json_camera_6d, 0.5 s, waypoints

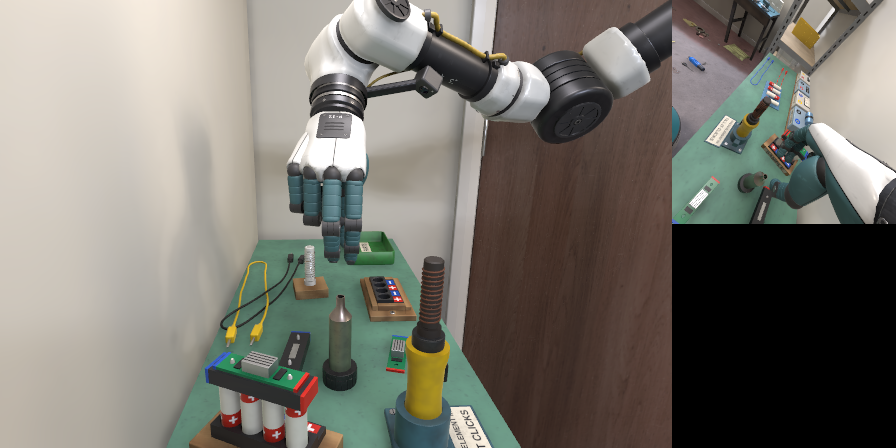R 9 20 426, -1 96 27, -10 26 -96, 31, tips 15 24 124, 24 70 125, 6 70 125, -10 40 66, -21 39 59. Base. Camera 1103, 1 -96 -27
{"arm": {"position": [0.009, 0.020, 0.426], "rotation": [0.995, 0.039, -0.094, -0.100, 0.264, -0.959], "gripper": 0.031, "thumb": [0.015, 0.024, 0.124], "index": [0.024, 0.070, 0.125], "middle": [0.006, 0.070, 0.125], "ring": [-0.010, 0.040, 0.066], "little": [-0.021, 0.039, 0.059]}, "base": [0.000, 0.000, 0.000]}

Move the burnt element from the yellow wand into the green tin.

{"arm": {"position": [0.071, -0.015, 0.337], "rotation": [0.906, 0.117, -0.406, -0.422, 0.237, -0.875], "gripper": 0.032, "thumb": [0.015, 0.023, 0.124], "index": [0.024, 0.070, 0.126], "middle": [0.006, 0.070, 0.126], "ring": [-0.010, 0.040, 0.067], "little": [-0.021, 0.039, 0.059]}, "base": [0.000, 0.000, 0.000]}
